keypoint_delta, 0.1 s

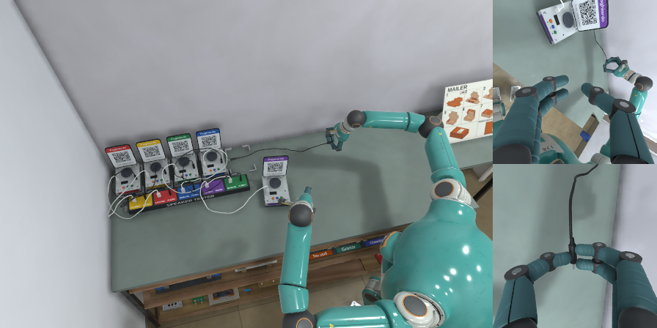R 386 1268 1062, -24 94 25, -27 -31 91, 5, tips 0 -13 129, 12 8 130, -12 8 130. L 200 1091 642, 21 72 66, 28 -69 67, 18, tips 0 18 145, 12 -17 147, -12 -17 147. Base. Camera 1388, -1 80 59, 100 1 0

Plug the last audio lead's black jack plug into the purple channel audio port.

R493480454471490509474491499t500505498i500497499m500496498 L500500500t500500500i500500500m500500501 B500500500
